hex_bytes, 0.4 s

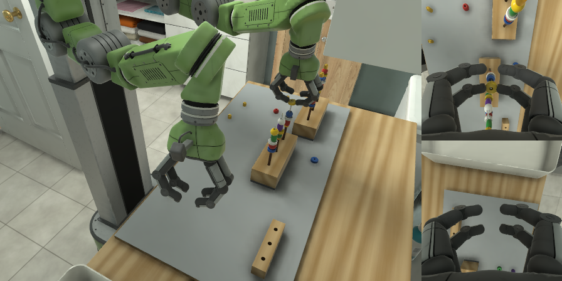R -34 441 361, -10 94 -32, -95 0 31, 24, tips 18 -21 130, 18 20 131, -18 20 130, -18 -20 130. L 227 462 724, 9 98 17, 88 0 -47, 15, tips 18 16 131, 18 -15 130, -18 -16 131, -18 16 130. Base. Camera 649, 0 64 77, 100 0 0

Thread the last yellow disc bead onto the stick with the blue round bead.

800800800800800800CE78008008008008008008008008008008008007C47F1919800800800CBA80084A8058007B78048007BB80280085980E800800800
